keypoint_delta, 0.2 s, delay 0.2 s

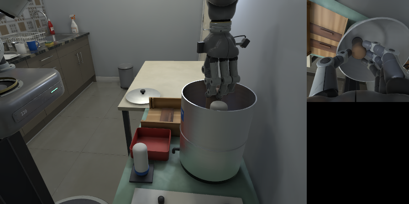R 190 270 565, 1 100 -6, 19 -6 -98, 41, tips 0 -29 175, 30 21 176, 0 35 179, -30 21 176. Base. Camera 547, -2 49 87, 100 4 0

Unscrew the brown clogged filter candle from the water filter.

R493500494483500469541501547t500510497i500500500m500485497r500501500 B500500500
